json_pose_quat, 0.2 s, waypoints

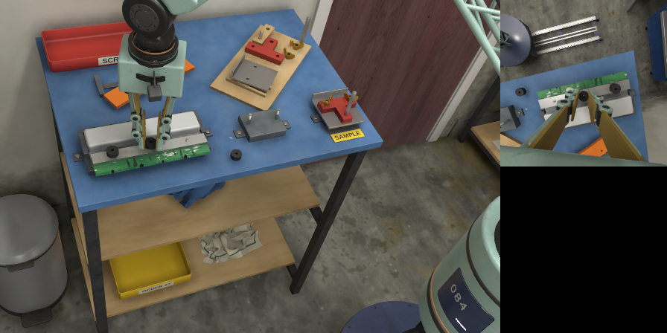R 671 -521 953, 0 0 -100, 93 -37 0, 23. Camera 911 261 1869, -35 -54 -76, -91 37 15
{"arm": {"position": [0.671, -0.521, 0.953], "rotation": [0.001, -0.828, -0.561, 0.000], "gripper": 0.023}}

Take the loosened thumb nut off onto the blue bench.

{"arm": {"position": [0.671, -0.520, 0.952], "rotation": [0.001, -0.597, -0.802, 0.000], "gripper": 0.019}}
